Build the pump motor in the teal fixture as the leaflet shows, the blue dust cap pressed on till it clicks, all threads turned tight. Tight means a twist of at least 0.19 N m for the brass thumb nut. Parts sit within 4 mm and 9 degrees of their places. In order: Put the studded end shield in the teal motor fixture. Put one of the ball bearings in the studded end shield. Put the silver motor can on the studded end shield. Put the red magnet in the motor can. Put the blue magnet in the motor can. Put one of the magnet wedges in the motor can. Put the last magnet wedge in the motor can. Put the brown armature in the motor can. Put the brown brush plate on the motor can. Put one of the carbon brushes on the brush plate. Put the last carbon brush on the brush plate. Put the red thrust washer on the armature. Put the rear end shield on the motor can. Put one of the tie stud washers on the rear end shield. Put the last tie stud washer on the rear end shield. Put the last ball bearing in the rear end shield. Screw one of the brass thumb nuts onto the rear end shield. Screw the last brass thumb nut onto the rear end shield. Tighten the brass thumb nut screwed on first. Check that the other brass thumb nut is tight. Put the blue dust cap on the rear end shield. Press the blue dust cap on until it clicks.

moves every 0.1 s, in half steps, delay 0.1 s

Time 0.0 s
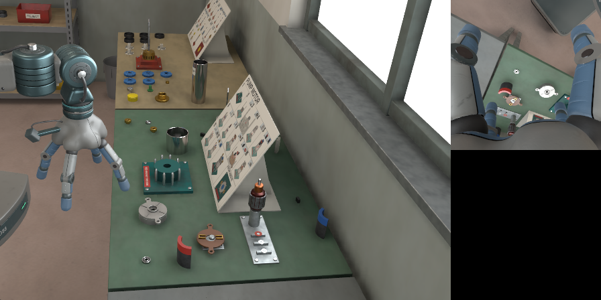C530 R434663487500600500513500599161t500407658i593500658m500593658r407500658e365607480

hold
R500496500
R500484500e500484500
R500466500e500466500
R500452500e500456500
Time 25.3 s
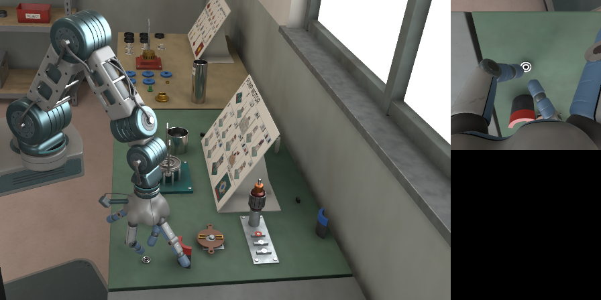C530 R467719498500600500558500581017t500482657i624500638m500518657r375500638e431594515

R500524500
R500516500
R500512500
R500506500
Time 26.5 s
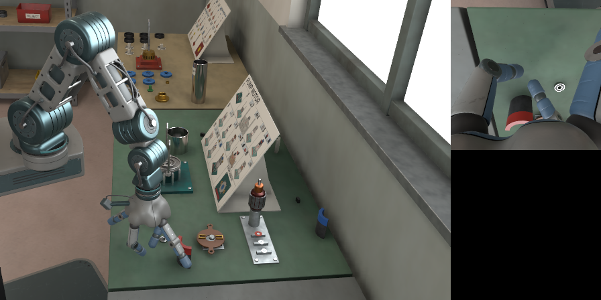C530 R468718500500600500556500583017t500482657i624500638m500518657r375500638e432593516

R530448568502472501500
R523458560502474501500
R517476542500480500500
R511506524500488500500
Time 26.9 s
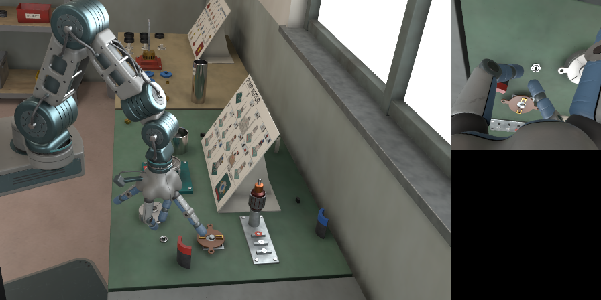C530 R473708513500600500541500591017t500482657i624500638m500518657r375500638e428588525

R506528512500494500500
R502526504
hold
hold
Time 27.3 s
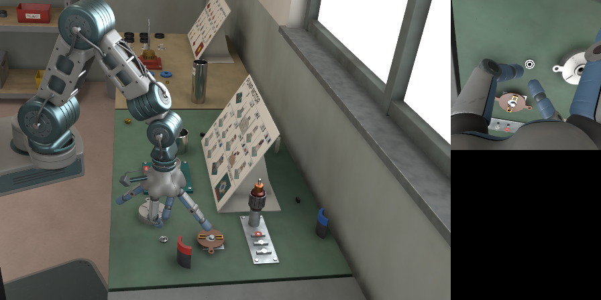C530 R475711517500600500535500594017t500482657i624500638m500518657r375500638e431589526

hold
R502496504500510500500
R502492507500518500500
R504490511500526500500
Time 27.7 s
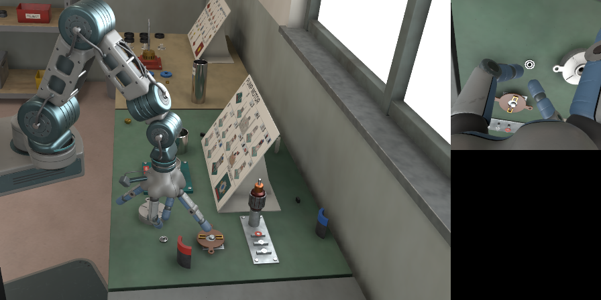C530 R475711517500600500538500593017t500482657i624500638m500518657r375500638e431589526

R504492511502530501500
R505502509502526501500
R503512505500518500500
R502512504
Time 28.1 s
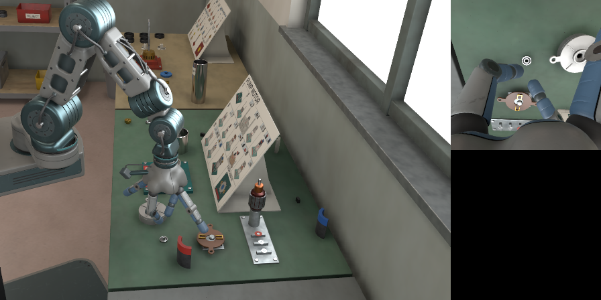C530 R476710519500600500555500584017t500482657i624500638m500518657r375500638e431589528

R500504503500502500500
hold
hold
R500522500
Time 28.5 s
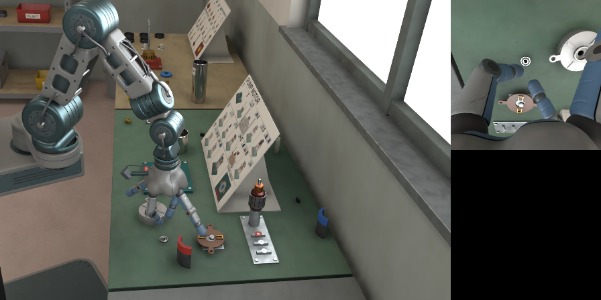C530 R476711519500600500558500581017t500482657i624500638m500518657r375500638e433589528

R500542500
R500554500
R500554500
R500542500
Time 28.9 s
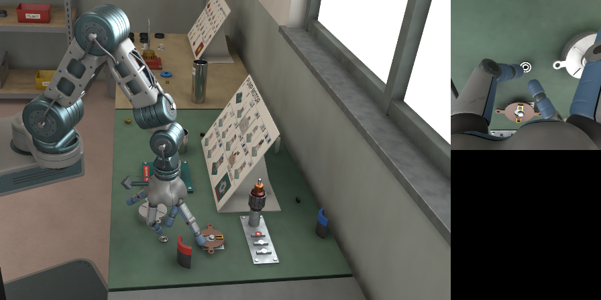C530 R476720519499600500558500581017t500482657i624500638m500518657r375500638e439592527

R500526500
R498516499
R498514499
hold
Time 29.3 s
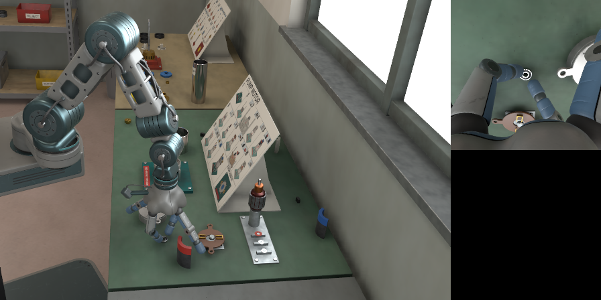C530 R476726519500600500558500581017t500482657i624500638m500518657r375500638e445596526

R500502500
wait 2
Rt500505500m500495500
hold
Rt500505500m500495500
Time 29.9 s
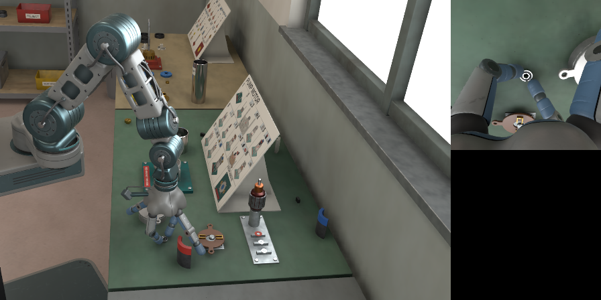C530 R476726519500600500558500581015t500483658i624500638m500517657r375500638e445596526

Rt500505500m500495500
Rt500505500m500495500
Rt500506500m500495500
Rt500505500m500494500
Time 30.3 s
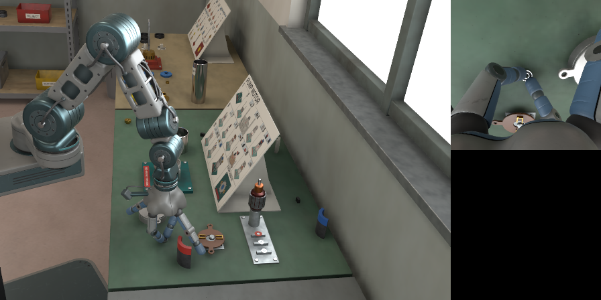C530 R476726519500600500558500581003t500489658i624500638m500511658r375500638e445596526

Rt500503498m500496497r501500501
Rt500506495i497500502m500490493r505500505
Rt500510493i494500506m500485490r507500506
Ri493500506
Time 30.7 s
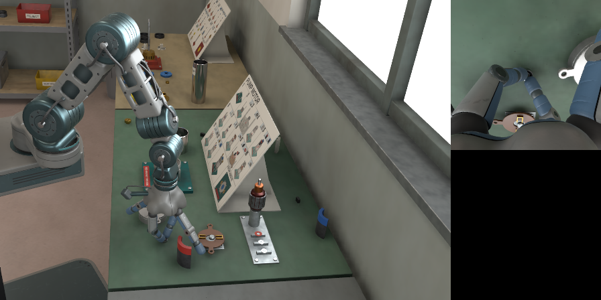C530 R476726519500600500558500581001t500490658i623500639m500510658r377500639e445596526

Ri493500505r507500505
Ri493500505r507500505
Ri493500505r507500505
Ri493500505r507500505
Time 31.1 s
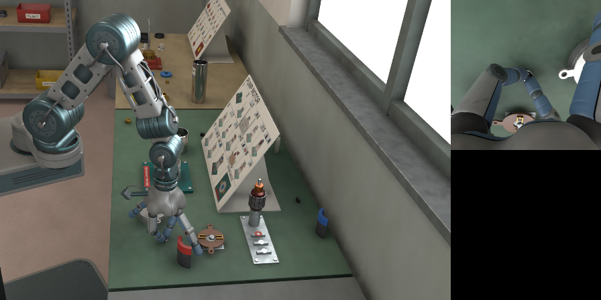C530 R476726519500600500558500581001t500490657i615500646m500510657r385500645e445596526

R500494500i493500505r507500505
R500480500i493500504r507500504
R500466503i493500504r507500504
R501460506r506500503
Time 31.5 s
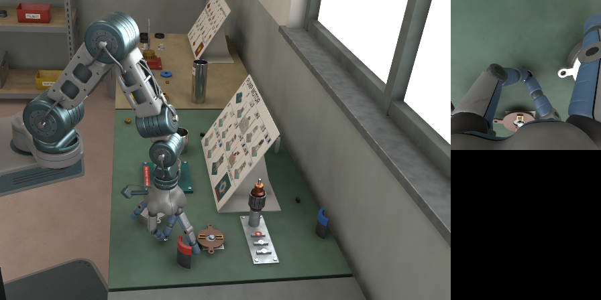C530 R476724519500600500558500581001t500490657i607500651m500510657r393500651e444595526

R503456515500498500500i494500503r506500503
R506452531500494500500r506500503e462478518
R508446550500492500500
R510440570500490500500i497500501
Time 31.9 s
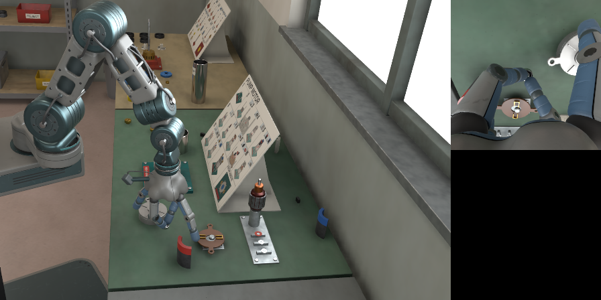C530 R477715523500600500556500583001t500490657i600500655m500510657r400500655e436590529

R512440587500488500500
R509440593500490500500
R504438591502494501500
R498438588
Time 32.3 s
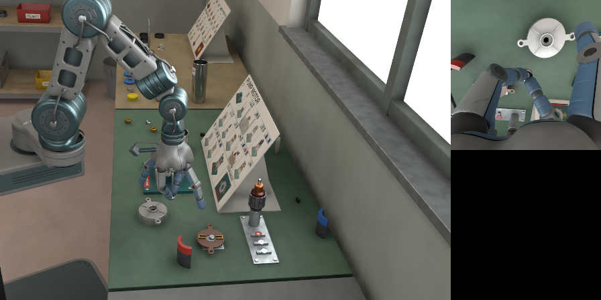C530 R479704537501600500551500586001t500490657i598500656m500510657r402500656e428585537

R493436587
R490434588500504500500
R488438588500506500500
R485442591500506503500
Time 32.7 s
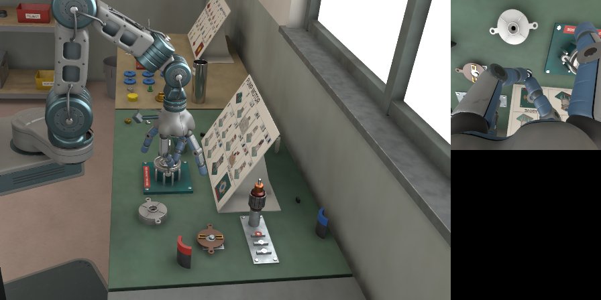C530 R477688559501600500550500586001t500490657i597500656m500510657r402500656e419583542

R485454591500506503500
R488468588502506501500
R487488580502506501500
R488506565500504500500
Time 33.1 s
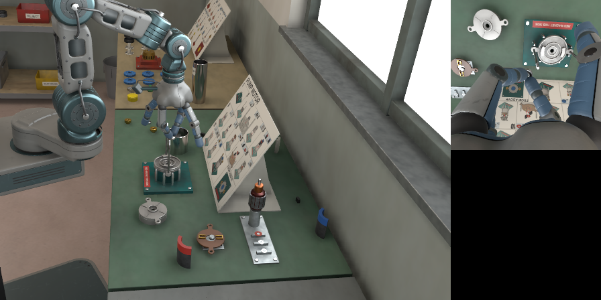C530 R474678578500600500554500584001t500490657i597500656m500510657r402500656e417583546

R490530554500504500500
R491552546
R491576536502502501500
R493594525501502498500
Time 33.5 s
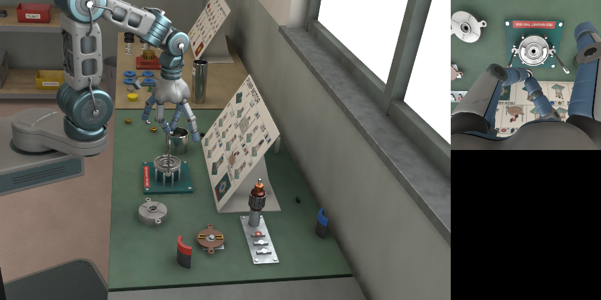C530 R472682589500600499557501582001t500490657i597500656m500510657r402500656e422583552

R497596513501502498500e556512543
R499584504e551516536
R498558499e535514523
hold
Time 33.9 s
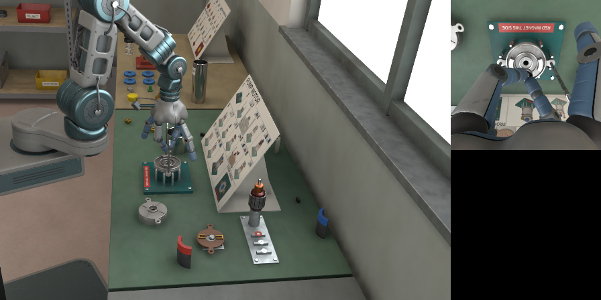C530 R471703594500600499558501581001t500490657i597500656m500510657r402500656e434585562

R500504500
hold
hold
R501514498
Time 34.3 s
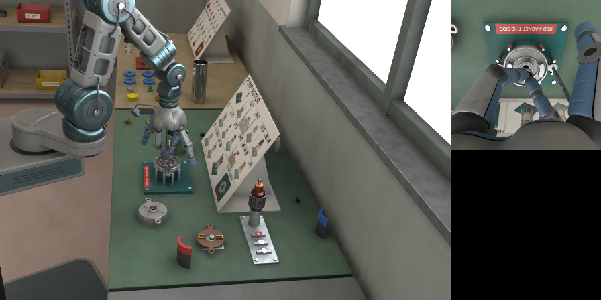C530 R471706594500600500558500582001t500490657i597500656m500510657r402500656e436586563

R500526497
R500528500
R500520500
R500510500
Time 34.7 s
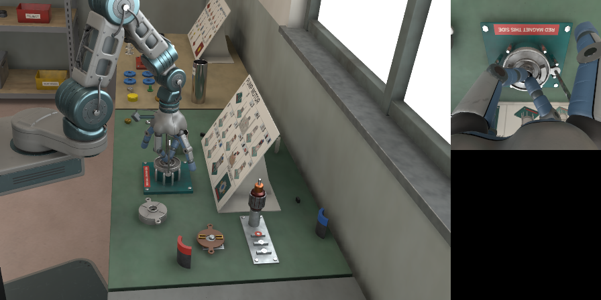C530 R471710594500600500558500582001t500490657i597500656m500510657r402500656e438587566

R498506499
hold
hold
R500512500
R500516500
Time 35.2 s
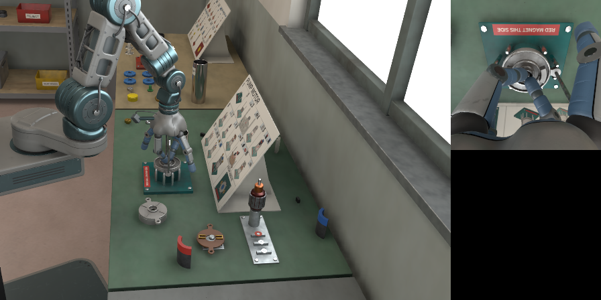C530 R471711594501600500558499582001t500490657i597500656m500510657r402500656e439587566

R500522500
R498526499
R500528497
R501532498
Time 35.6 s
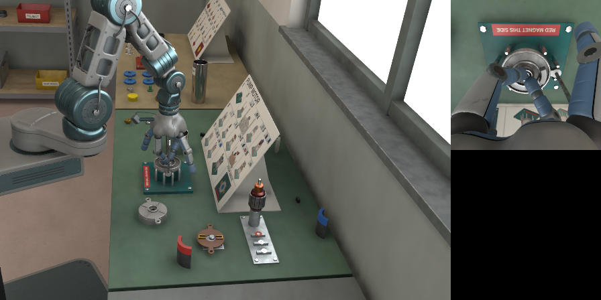C530 R471712594501600500558499582001t500490657i597500656m500510657r402500656e440588567

hold
R500530500
R500524500
R500516500
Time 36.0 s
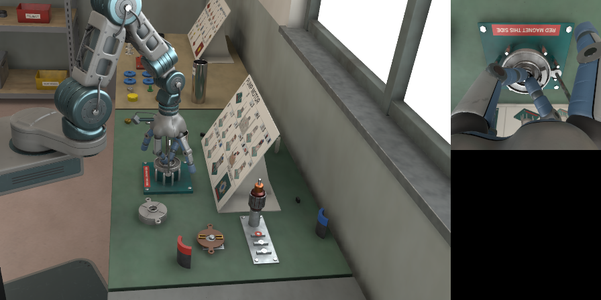C530 R471712594501600500558499582001t500490657i597500656m500510657r402500656e440588567

R500508500
R500504500
R500502500
hold
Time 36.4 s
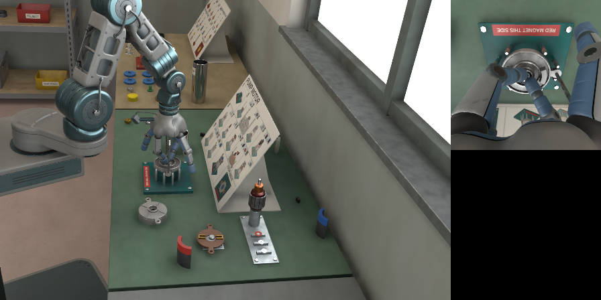C530 R471712594500600500558500582001t500490657i597500656m500510657r402500656e439588567

hold
Rt500509495i503500499m500486492r498500499
Rt500502497i512500494m500494496r487500493
Rt500495499i522500487m500503499r485500491
Rt500493500i519500487m500507500r481500488
Rt500493501i516500487m500508501r485500489
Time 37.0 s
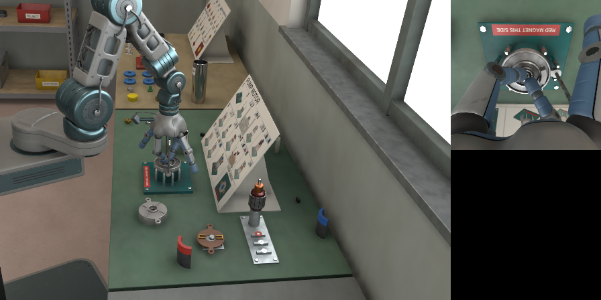C530 R471712594500600500558500582003t500488656i612500648m500510656r391500650e439588567

Rm500508502r488500490
Rt500499501m500503501
Rr496500496
R500496500m500499500
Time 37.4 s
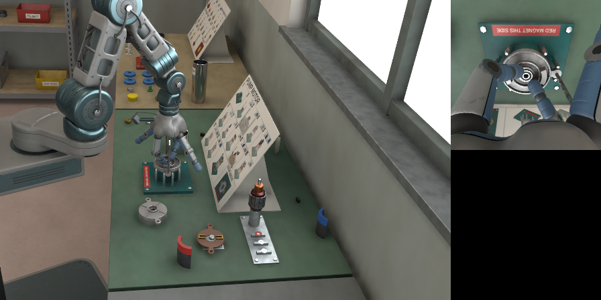C530 R471712594500600500558500582017t500483657i623500639m500518658r377500639e440588567

R500490500
R500484500
R500478500
R500480500
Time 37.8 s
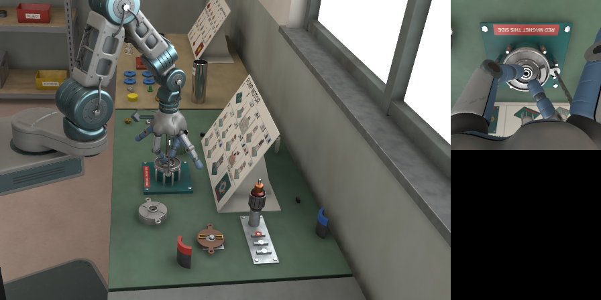C530 R471709594500600500558500582015t500483658i624500639m500517657r376500638e438587566

hold
hold
hold
R505478507t500488500m500511500
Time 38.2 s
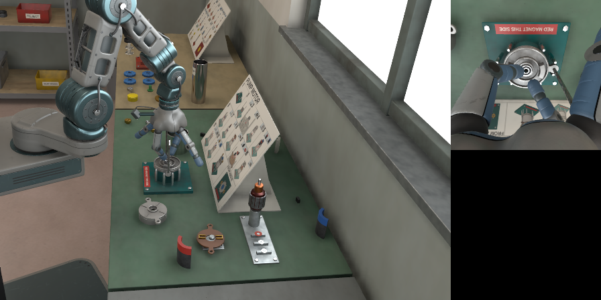C530 R471708594500600500558500582015t500483658i624500639m500517657r376500638e436586564

R512456517500496500500t500476500m500523500
R521442538500492500500t500467500m500534500
R530440555499488502500t500470500m500532500
R538440567499486502500t500481499
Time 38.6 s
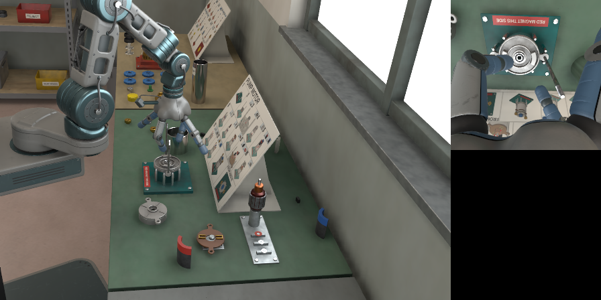C530 R474698599500600500555500584067t500456658i624500639m500542658r376500638e434585563

R540444574500486500500
R535454575500488500500
R527468574500492500500
R514484571
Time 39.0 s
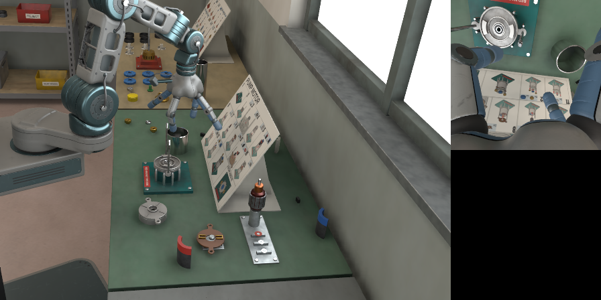C530 R482687615500600500547500589096t500443657i624500639m500557658r376500638e437586570

R498500568500502500500
R481520574501510498500
R470536581501516498500
R466556573500518500500
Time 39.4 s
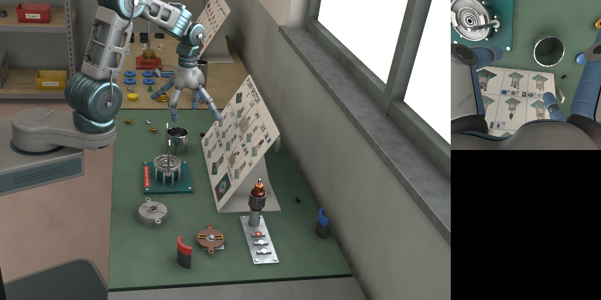C530 R480688630500600500550500587096t500442657i624500639m500557658r376500638e440588580

R472568557500516500500
R482570532501510498500e516526544
R491562514
R497536500
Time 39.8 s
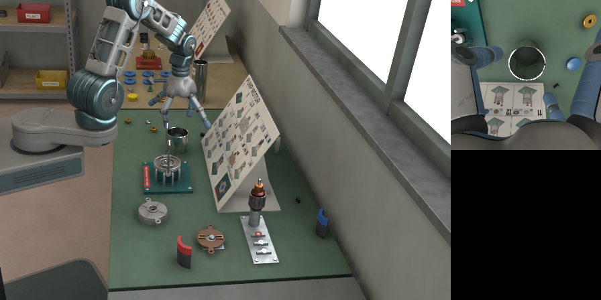C530 R475702641500600499558501581096t500442657i624500639m500557658r376500638e443592593

R498512499
hold
hold
R502520501
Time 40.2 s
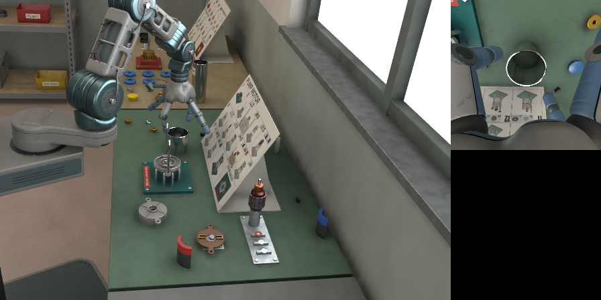C530 R475705641500600500558500581096t500442657i624500639m500557658r376500638e444594595

R502538501
R502544501
R500538500
R500528500
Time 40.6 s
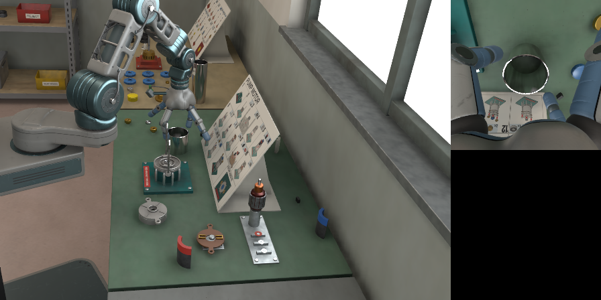C530 R475713641500600500558500581096t500442657i624500639m500557658r376500638e446596598

R500520500
R500510500
hold
R501500498
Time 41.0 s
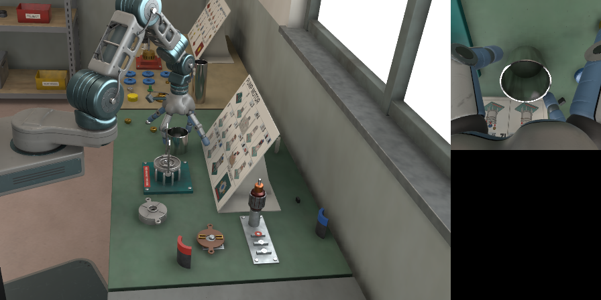C530 R475716641500600500558500581096t500442657i624500639m500557658r376500638e448598600

hold
R500500500
hold
Rt500505500m500495500
hold
Rt500505500m500495500
Rt500505500m500495500
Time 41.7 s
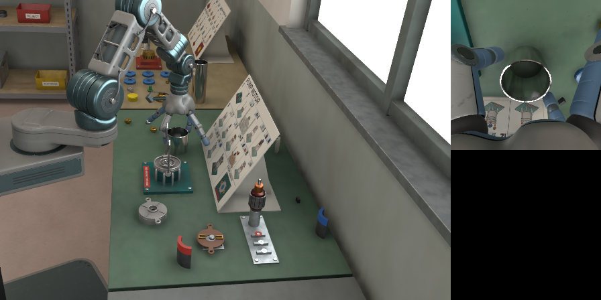C530 R475716641500600500558500581090t500446657i624500639m500554658r376500638e448598600

Rt500505500m500495500
Rt500505500m500495500
Rt500505500m500495500
Rt500505500m500494500
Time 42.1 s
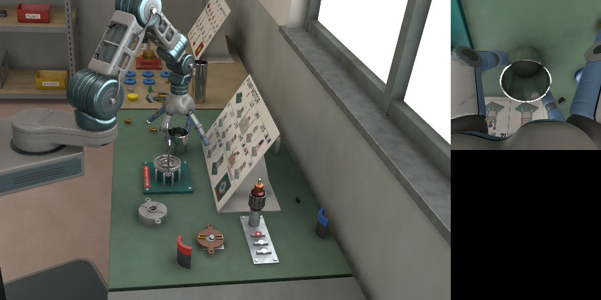C530 R475716641500600500558500581078t500452657i624500639m500549658r376500638e448598600

Rt500505500m500494500
Rt500499500m500494500
Rt500507498i499500501m500488497r502500502
Rt500515496i496500503m500477493r505500504
Rt500523493i493500506m500468488r507500506
Ri493500506r507500505
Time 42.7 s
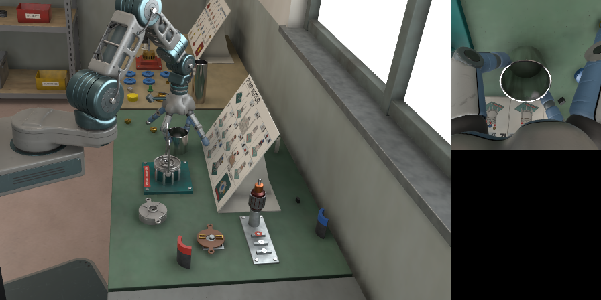C530 R475716641500600500558500581070t500455657i621500640m500544658r379500640e448598600

Ri493500505m500468488r507500505
Ri493500505r507500505
Ri493500505r507500505
Ri493500505r507500504
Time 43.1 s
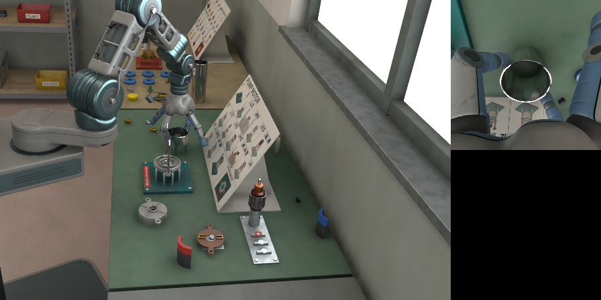C530 R475716641500600500558500581069t500456657i613500647m500544658r387500646e448598600

Ri493500505r507500504
R500490500i493500504r506500504
R500476500
R500450497r504500503
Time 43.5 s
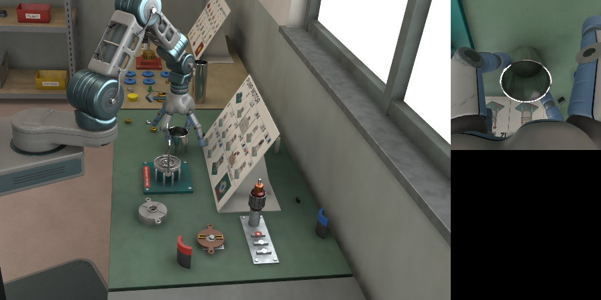C530 R475716641500600500558500581069t500456657i606500652m500544658r394500650e448598600

R501420493i497500502r506500503
R502400481500498500500i496500502r506500503
R504396467499494502500
R504400451499494502500i499500500r503500502
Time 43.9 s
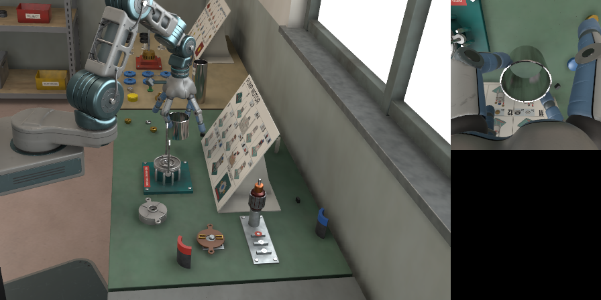C530 R475698638500600500557500582069t500456657i601500655m500544658r400500654e443592592

R503404443500492500500i498500500
R500412433500492500500
R498420423499494502500i497500501
R494432415499496502500
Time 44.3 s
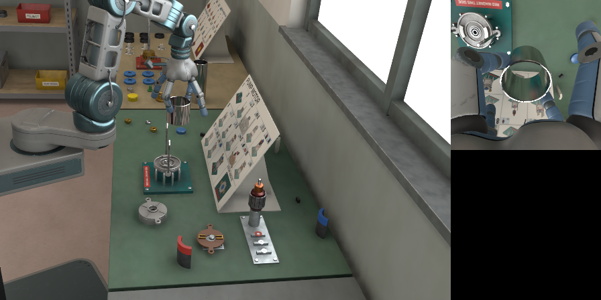C530 R476679625500600501553499585069t500456657i598500655m500544658r402500656e435585576

R489446406
R484462402
R483478401499502502500
R484496418499506502500
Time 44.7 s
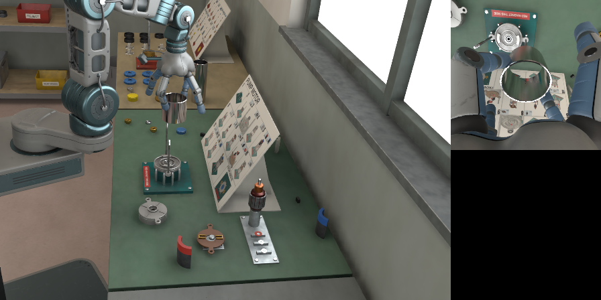C530 R473669606500600501551499586069t500456657i597500656m500544658r402500656e425583559

R487510440499508502500
R491528467499508502500
R497548485498506499500
R499570494498506499500e525500510
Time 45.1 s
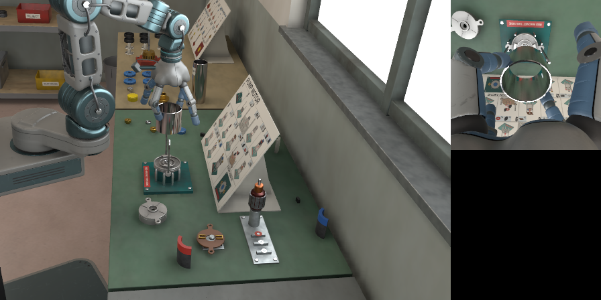C530 R471673594500600500556500583069t500456657i597500656m500544658r402500656e419583550

R498590499
R498594499500504500500
R499584502
R499556502
